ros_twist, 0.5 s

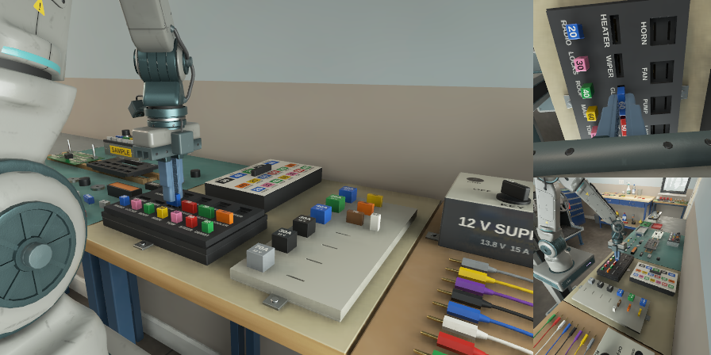R 399 191 63, 0 -1 -100, 100 1 0, 8. Base. Camera -12 -294 275, 79 54 -29, 57 -82 0

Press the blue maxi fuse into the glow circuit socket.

twist: {linear: {x: 0.000, y: 0.001, z: -0.025}, angular: {x: 0.00, y: 0.00, z: 0.00}}
gripper: {position: 0.000}
cmd_vel: {linear: {x: 0.000, y: 0.000}, angular: {z: 0.000}}
